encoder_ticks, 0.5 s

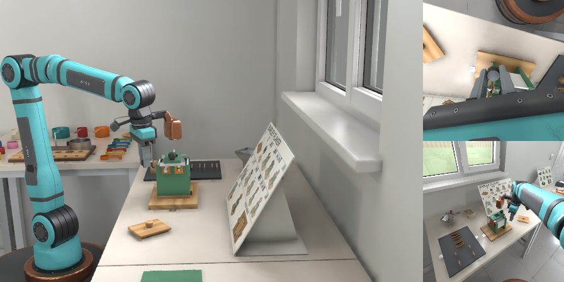R joints 17 -14 114 4 80 -60, 495 -117 140, 2 7 -100, -67 74 4, 24. Camera 1094 -1551 586, -25 94 -24, 97 25 -2
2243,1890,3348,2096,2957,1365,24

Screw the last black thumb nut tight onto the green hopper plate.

2161,1903,3303,2073,3010,965,0
